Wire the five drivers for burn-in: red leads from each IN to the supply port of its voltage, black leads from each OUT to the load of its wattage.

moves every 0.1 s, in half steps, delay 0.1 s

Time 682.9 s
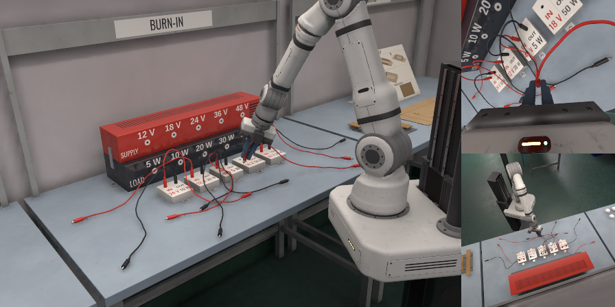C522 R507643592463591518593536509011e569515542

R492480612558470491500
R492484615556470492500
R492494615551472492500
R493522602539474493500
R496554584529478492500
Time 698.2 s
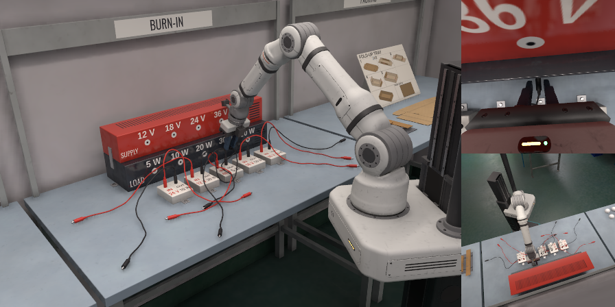C522 R493660656477593528578500563023e548547581

R525422485500502500500
R552412491501512501500
R582422503500524503500
R604446517499534501500
R616470528496540499500
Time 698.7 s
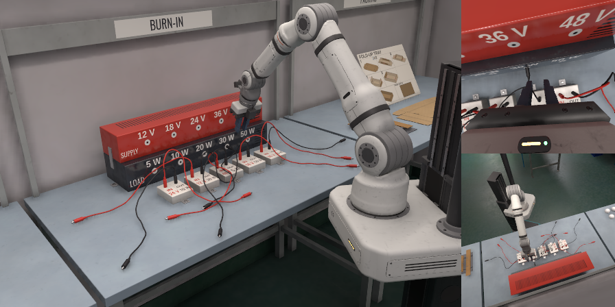C522 R507641655479593531585501553023e558534573

R617490535493544499500
R619500539494546497500
R622504539496546499500
R620502538499548499500
R620502538499550499500
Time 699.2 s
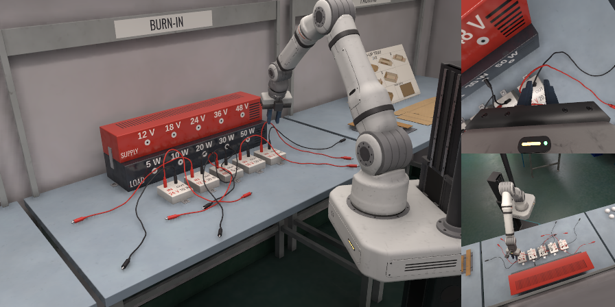C522 R540639664494594533599502513023e571530574

R619502539499550499500
R620504541501548499500
R620504541503548497500
R620502538504548498500
R619502539507548498500
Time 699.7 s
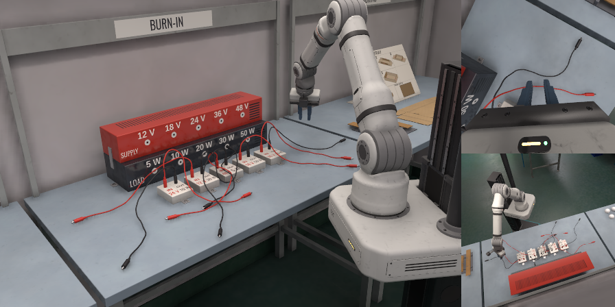C522 R573640675510594532595501467023e581531580

R619508539507546498500
R615518538506544497500
R608538537503540497500
R593556532500534497500
R559566522497524497500
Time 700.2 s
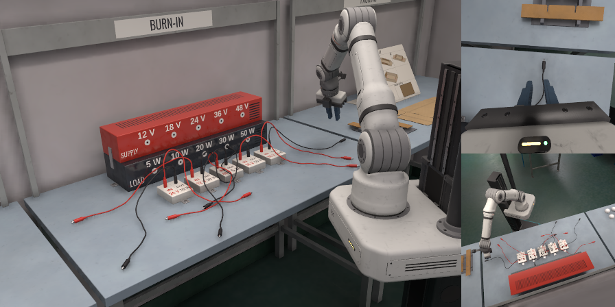C522 R604646684524593529574502432023e591538589

R525562512497514497500
R506540505
R501520501
R500506500
R497504500
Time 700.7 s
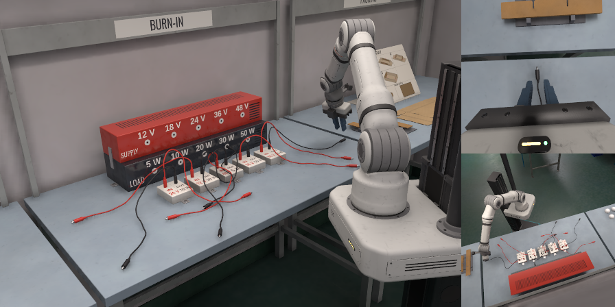C522 R610657687528593525567500426023e594548597

hold
R500500500500502500500
hold
R500500500500500500500
R501504501
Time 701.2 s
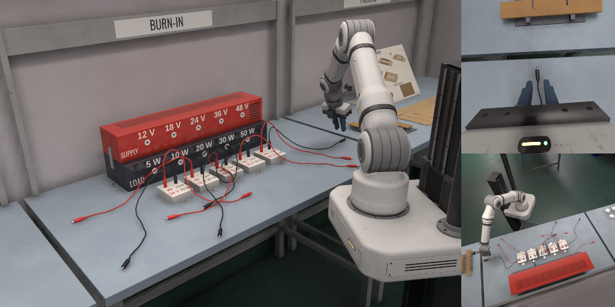C522 R610657687528593525566500425023e594548597

R507520507
R512538514500502500500
R515548516
R516546515500502500500
R512536511
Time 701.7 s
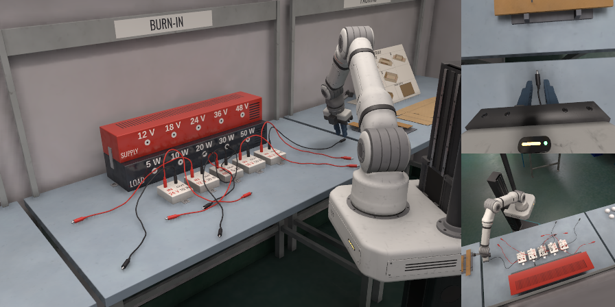C522 R613666690528593524566500425023e595554601

R506528505
R501518501
R500512500
R500506500
hold
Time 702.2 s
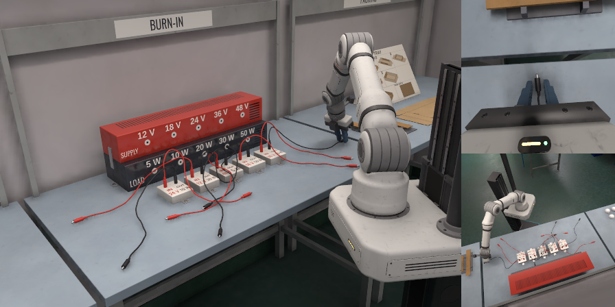C522 R614672691528593524565500424023e596559604

R500502500500500500477
hold
hold
hold
hold
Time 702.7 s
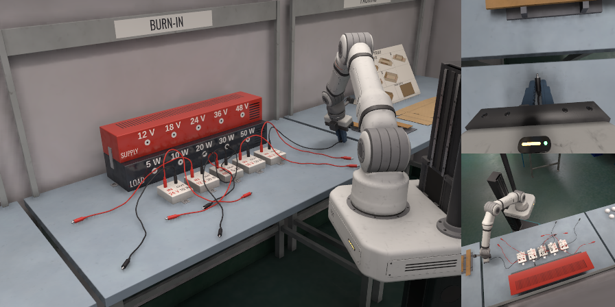C522 R614672691529593525565500424011e596559604

hold
R497494500
R496482499
R490452496503498500500
R480424489504494501500
R454412476504484501500
R428420466501478501500
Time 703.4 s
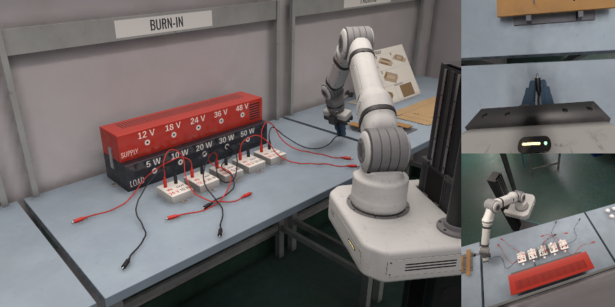C522 R612662690528592527567502426011e595552600

R404446457497472500500
R389472449493468502500
R383484446493464502500
R382486445494462500500
R383484444496462502500
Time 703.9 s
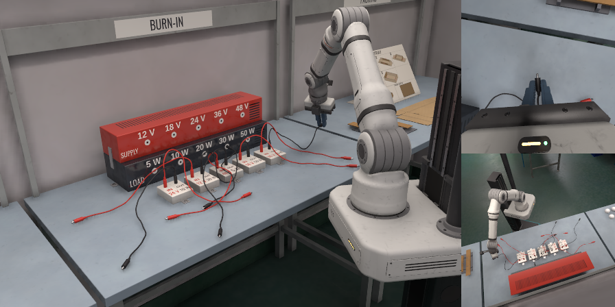C522 R586649678519593531585501447011e585537587

R385484445496462502500
R385484445497460500500
R383484446499460501500
R383482446500460503500
R385482445500460503500
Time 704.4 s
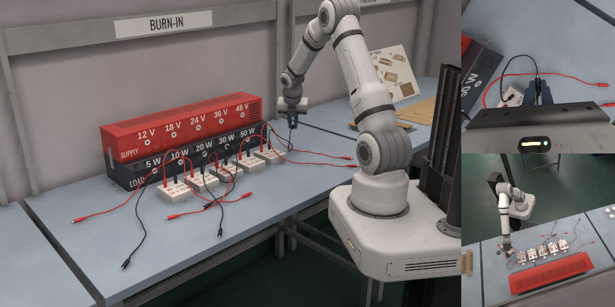C522 R554644663507594534598500481011e574530575

R385484445503458503500
R383484446503458503500
R383482446503460503500
R383484446506460503500
R383488444507460504500
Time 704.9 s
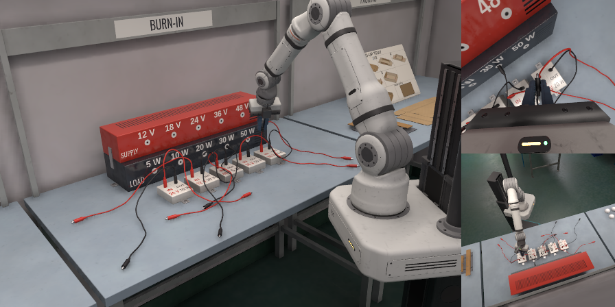C522 R522640648491593536598501520011e565526566

R383490444507462504500
R383496446504464504500
R385510451503466503500
R398544466501470499500
R417576486498476496500
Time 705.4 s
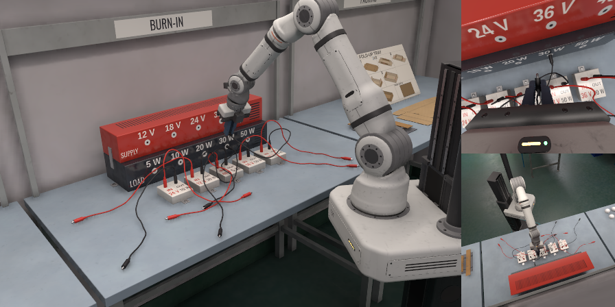C522 R490639633477591535585501553011e554528560

R444590505497486497500
R469582515497492497500
R486560515
R493540510
R497520506
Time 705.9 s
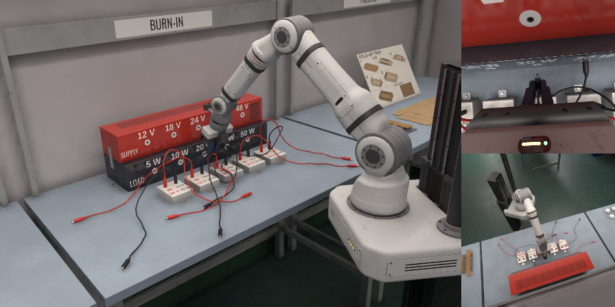C522 R476658634475592530577500563011e541542568

R499508501
R500504500
R500502500
hold
hold
